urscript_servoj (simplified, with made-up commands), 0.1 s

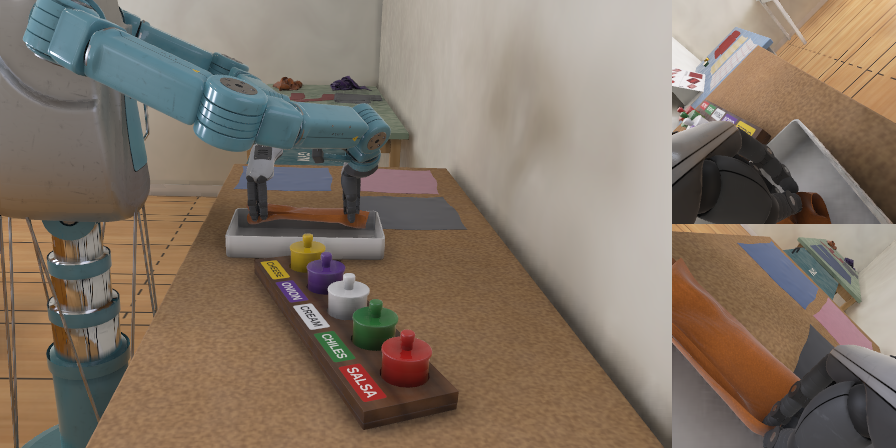R joints 70 34 -76 68 102 -58 -57, 547 -154 58, 0 0 -100, 20 98 0, 0, tips 14 40 123, 21 50 125, 4 55 123. L joints 72 7 -91 86 84 -51 -28, 365 -117 59, 0 0 -100, 21 98 0, 0, tips 17 -49 122, 21 -63 124, 3 -51 125. Torso joints 359. Base. Camera 228 -1358 458, 22 92 -32, 97 -22 3
right: servoj([1.2202, 0.5920, -1.3264, 1.1836, 1.7753, -1.0091, -0.9894])
right: rq_move(255)
right: set_thumb([0.014, 0.040, 0.123])
right: set_index([0.021, 0.050, 0.125])
right: set_middle([0.004, 0.055, 0.123])
left: servoj([1.2546, 0.1252, -1.5837, 1.5092, 1.4621, -0.8984, -0.4870])
left: rq_move(255)
left: set_thumb([0.017, -0.049, 0.122])
left: set_index([0.021, -0.063, 0.124])
left: set_middle([0.003, -0.051, 0.125])
set_torso([0.359])
set_base([0.000, 0.000, 0.0000])

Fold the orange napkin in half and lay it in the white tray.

right: servoj([1.1988, 0.6140, -1.3149, 1.1757, 1.7848, -1.0110, -1.0285])
right: set_thumb([0.018, 0.062, 0.114])
right: set_index([0.019, 0.030, 0.116])
right: set_middle([0.004, 0.053, 0.122])
left: servoj([1.2379, 0.0793, -1.5910, 1.4619, 1.4473, -0.8872, -0.4869])
left: set_thumb([0.018, -0.068, 0.113])
left: set_index([0.020, -0.052, 0.120])
left: set_middle([0.005, -0.042, 0.121])
set_base([0.000, 0.000, -0.0005])
